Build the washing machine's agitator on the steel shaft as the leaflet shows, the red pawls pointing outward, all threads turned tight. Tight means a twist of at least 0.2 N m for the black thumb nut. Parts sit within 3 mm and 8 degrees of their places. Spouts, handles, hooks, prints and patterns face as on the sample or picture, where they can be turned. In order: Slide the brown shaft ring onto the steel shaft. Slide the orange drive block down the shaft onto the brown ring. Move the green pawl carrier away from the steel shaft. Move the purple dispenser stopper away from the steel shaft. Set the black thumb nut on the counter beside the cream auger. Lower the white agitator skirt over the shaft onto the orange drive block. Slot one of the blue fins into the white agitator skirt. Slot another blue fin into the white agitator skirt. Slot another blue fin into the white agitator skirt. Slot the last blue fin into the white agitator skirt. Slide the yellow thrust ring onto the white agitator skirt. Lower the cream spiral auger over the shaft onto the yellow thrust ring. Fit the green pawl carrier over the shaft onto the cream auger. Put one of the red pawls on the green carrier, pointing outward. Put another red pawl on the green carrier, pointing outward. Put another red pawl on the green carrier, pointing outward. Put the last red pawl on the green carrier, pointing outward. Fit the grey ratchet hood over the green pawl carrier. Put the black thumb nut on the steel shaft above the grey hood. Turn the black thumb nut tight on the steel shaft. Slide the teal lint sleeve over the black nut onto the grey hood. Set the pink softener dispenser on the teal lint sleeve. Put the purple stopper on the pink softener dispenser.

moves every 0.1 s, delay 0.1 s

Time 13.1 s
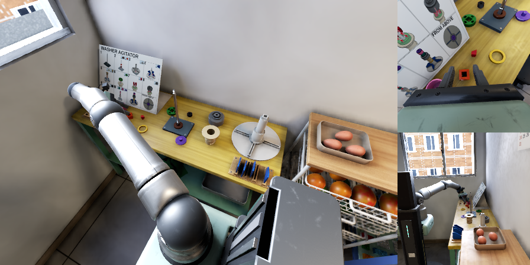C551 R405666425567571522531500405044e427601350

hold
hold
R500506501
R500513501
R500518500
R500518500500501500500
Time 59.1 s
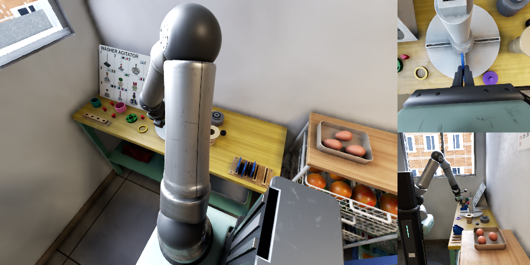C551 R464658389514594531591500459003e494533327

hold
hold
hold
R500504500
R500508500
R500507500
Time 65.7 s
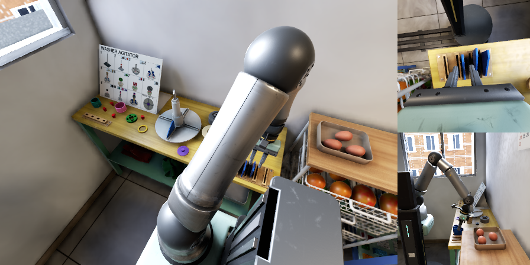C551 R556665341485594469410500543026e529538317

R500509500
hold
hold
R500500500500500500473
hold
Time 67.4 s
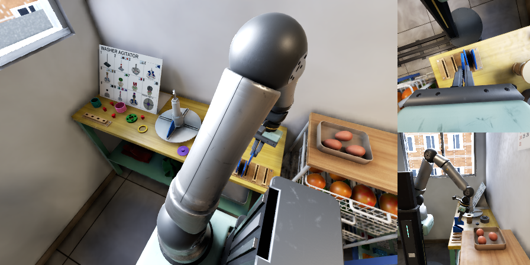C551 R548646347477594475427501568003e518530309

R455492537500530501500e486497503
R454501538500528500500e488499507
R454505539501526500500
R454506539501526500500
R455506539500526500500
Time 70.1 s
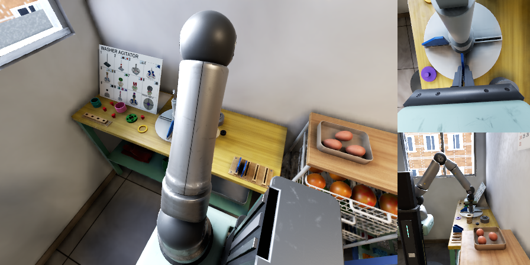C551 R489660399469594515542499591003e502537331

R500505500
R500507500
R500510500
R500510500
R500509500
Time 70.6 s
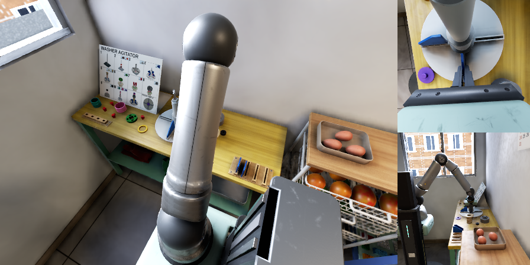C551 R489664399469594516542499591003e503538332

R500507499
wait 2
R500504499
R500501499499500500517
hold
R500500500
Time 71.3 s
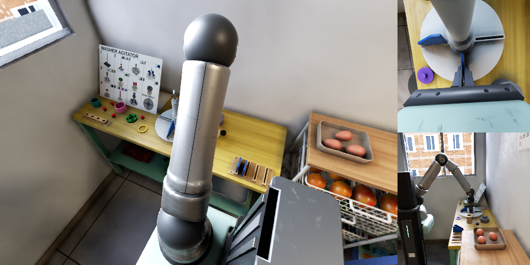C551 R489664399469594515542499591019e503539333

hold
hold
hold
R500491500
R500482500
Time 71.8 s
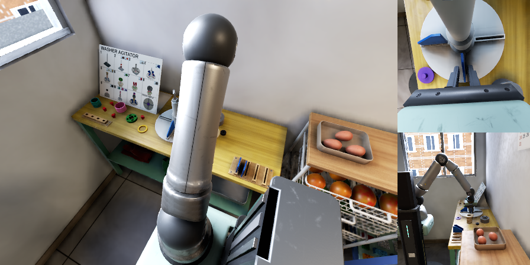C551 R489664399469594515542499591020e503539333

R500473499
R502469498500498500500
R508469491500491500500
R516475483500483500500
R527484473500474500500
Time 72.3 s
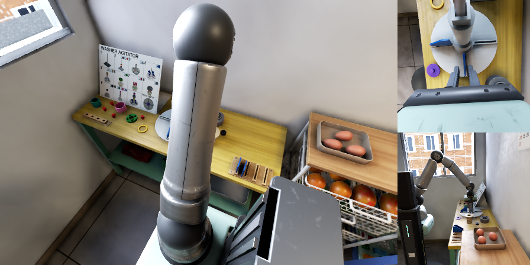C551 R491648396468594512533499594020e501531322

R535494465500468500493e519497488
R541498459499465500500e520499490
R544499457499464500500e517499490
R544499457499463500500e514499491
R545500456499463500500e512499491
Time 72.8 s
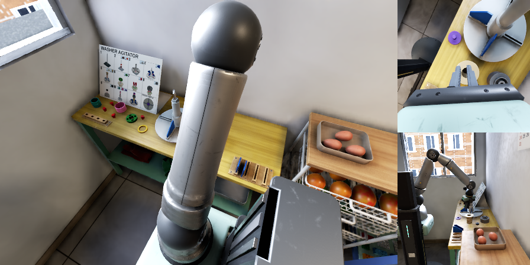C551 R509645377466594494478499598013e508530317

R546500456499463499500e511498490
R546499457499464499500
R542501462500466499500
R536506467500469500500
R525516477499477500500
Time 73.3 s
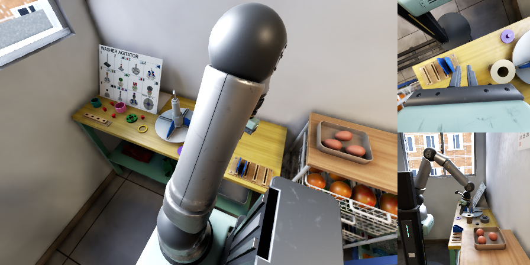C551 R534645354479594474421499562013e514529311

R516524486499486499500
R507522494500494499500
R502516498
R500508501
hold
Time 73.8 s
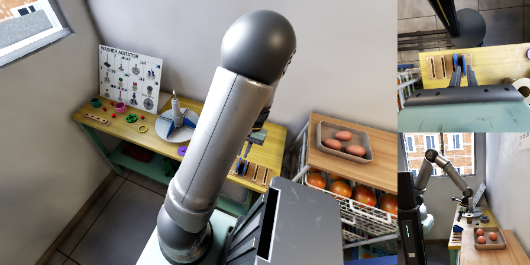C551 R541655346486594469409500541013e518532314

R500500500
hold
R500502500
R500509500
R499517500
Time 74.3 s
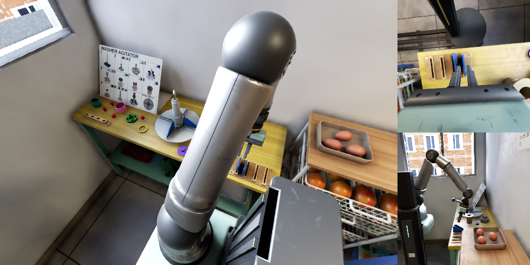C551 R541657347486594469409500541013e519533315

R499523500e512511511
R500525500
R500522500
R499516500
R500508500
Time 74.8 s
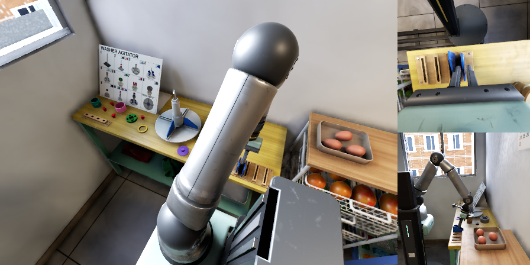C551 R541668347486594469409500541013e524537320

hold
hold
R500500500500500500486
hold
hold
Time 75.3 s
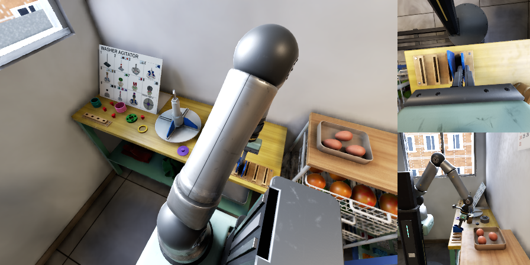C551 R541669347486594469409500541004e525539321

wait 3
R500491500
R499481501
R494471502500499500500
R486465505500497500500
R471466509500493500500
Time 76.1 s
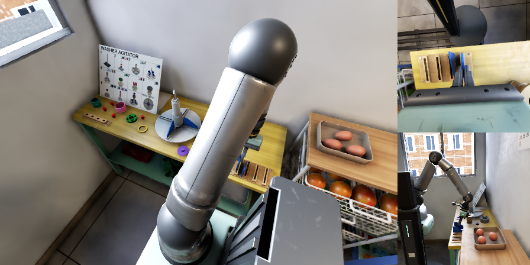C551 R540662347486594469409500541003e521535317

R458472514499489500500
R452476516499486500500
R449477517500484501500e478492493
R448477518500483501500e481494494
R449478519500482500500
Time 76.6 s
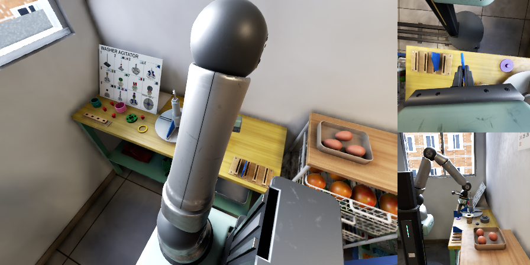C551 R515644356494594466401500516003e504527311

R449477521500482500500
R451477524500482501500
R454477529500482501500
R457477532500482500500
R459477536500482500500e493509523
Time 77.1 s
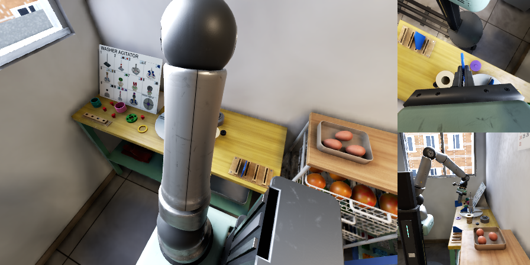C551 R488631370506594466402500482003e495527315

R462477540500482500500e495513528
R466478544500482500500
R467478545500482500500
R467478545500482500500
R468480545500483500500
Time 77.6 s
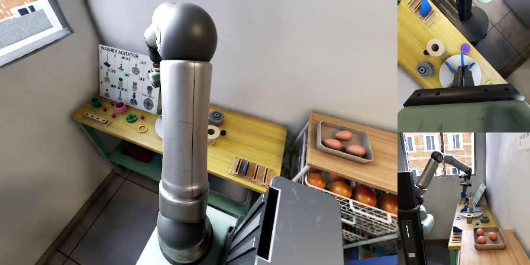C551 R470620390517594470412500452003e492534329

R472485542500483500500
R476493537501483500500
R483510527501484500500
R489527518500484500500
R496543510500483500500e500513512
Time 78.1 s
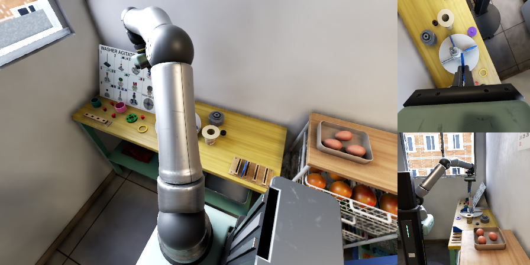C551 R456615411525594476432500427003e482548345

R499553504501483501500e504510510
R501558501501486501500e503511510
R501558500500489500500e501515512
R500550501500493500500e500516512
R500541500500496500500
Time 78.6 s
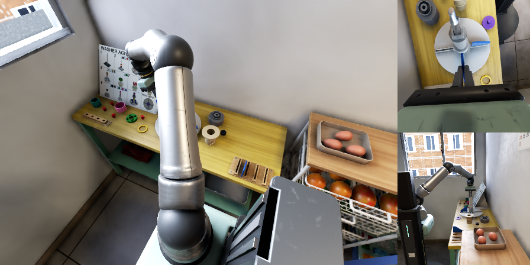C551 R455646414531594484456500410003e482557353

R500529500
R500518500
R500508500
hold
hold
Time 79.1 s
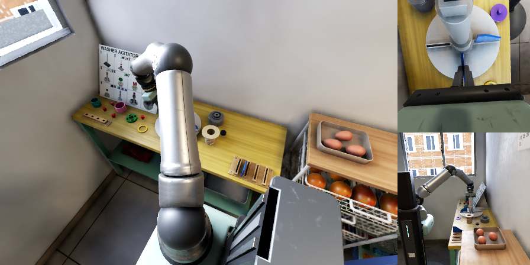C551 R455658414531594485458500409003e482561356

R500504500
R500508499
R500507499
hold
hold
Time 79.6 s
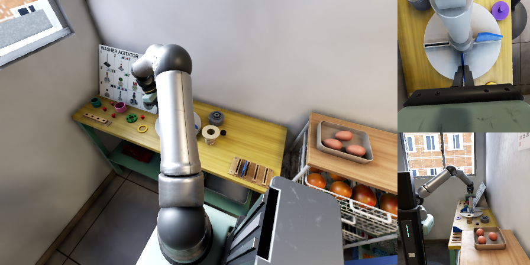C551 R455660414531594485458500409003e481562357

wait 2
R500501500501500500500
R500503500
R500504500
R500504500
R500507500
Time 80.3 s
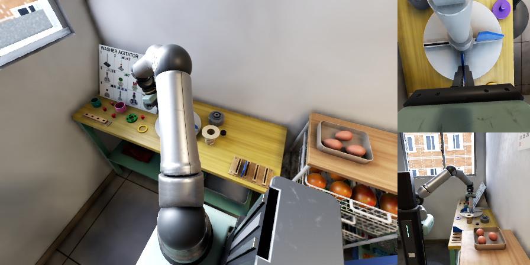C551 R455661414531594486458501409003e481562357

R500511500
R500511500
R500510500
hold
R500507500500500501500
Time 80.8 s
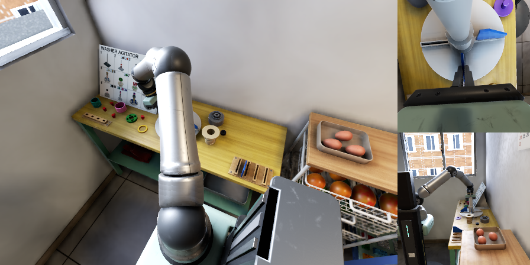C550 R455664414532594486458501409003e480563358

hold
hold
R499504500
R499501500500500501517
hold
R500500500
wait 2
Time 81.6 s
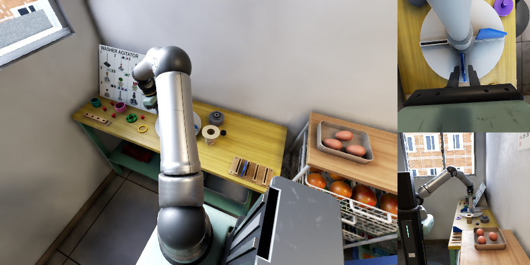C551 R455664414531594486458500409020e481563357

hold
R500491500
R500482500
R500474500e505489493
R500468500
R502459497500502500500
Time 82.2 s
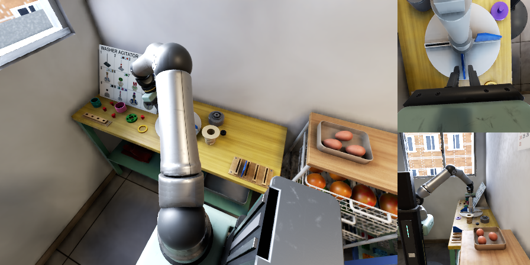C551 R455655414531594486458500409020e482558354

R503453492500506500500
R506450483500512500500
R509452475500518500500
R514460464500521500500e514469469
R518470455499523500500
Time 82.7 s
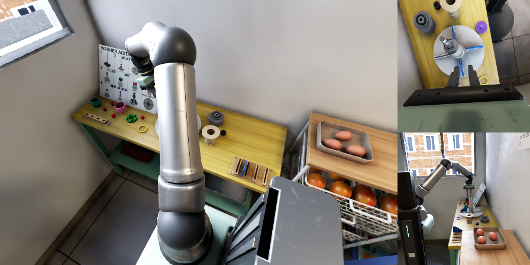C551 R458632407528594482443501418020e485546344

R520481450499522500500
R521490447499521500506
R522498446499519500500
R523503446499518500500
R525506447499518500500
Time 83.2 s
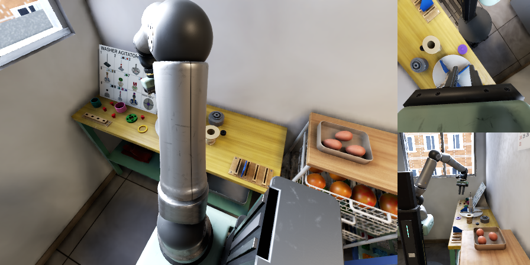C551 R469623377517594471414501449026e491527316

R529507449499518500500
R534508455500519500500
R540510462500519500500
R546513470499519500500
R549514478499519500500
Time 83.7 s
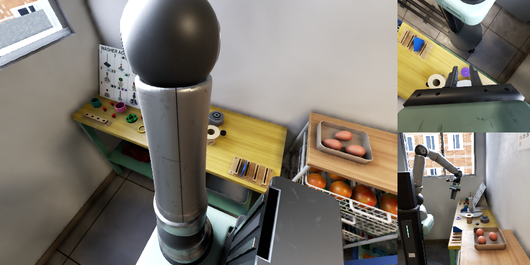C551 R488627352506594467402500483026e491521296

R552515486499518500500
R554516491500517500500
R554516494500517500500
R554516495500517499500e525506513
R554516496500516499500
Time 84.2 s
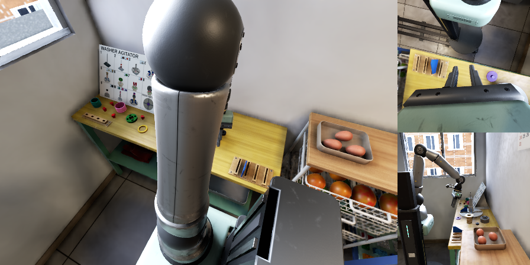C551 R517636345494594466401499517026e500523300

R554516495500515499500
R550518495500512500500
R545521496500509500500
R532525498500506499500
R517528499500503499500
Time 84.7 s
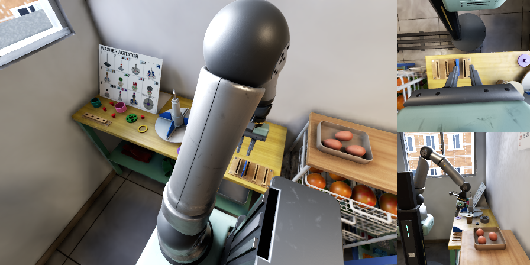C551 R542645342486594469408499539026e513527307

R507524500
R502516500
R500507500e506503501
R499502500
hold
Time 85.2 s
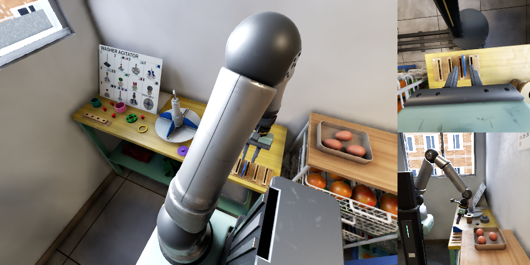C551 R547655342486594469409500541026e520532312

hold
R500509500500501500500
R500518499
R499524500
R499525500
